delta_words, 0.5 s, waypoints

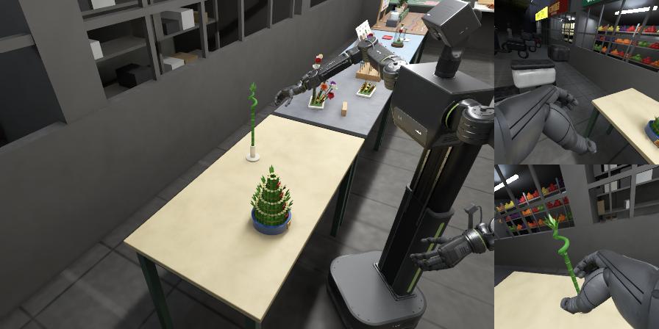R 162 693 1463, -43 59 -69, -84 1 54, 46, tips 13 10 105, 18 68 105, 3 68 105, -11 69 102, -23 71 92. L 479 729 582, -57 64 52, 68 0 73, 66, tips 12 0 105, 18 -78 105, 4 -79 105, -11 -79 102, -24 -80 90. Base. Camera 1022, -1 59 81, 100 1 0

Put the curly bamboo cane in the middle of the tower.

R left 100 down 19 away 43 tipnear 2 cw 7 tipleft 2 close 1t500500500i500500500m500500500r500500500l500500500 L right 0t500500500i501500500m500500500r500500500l500500500 B500500500
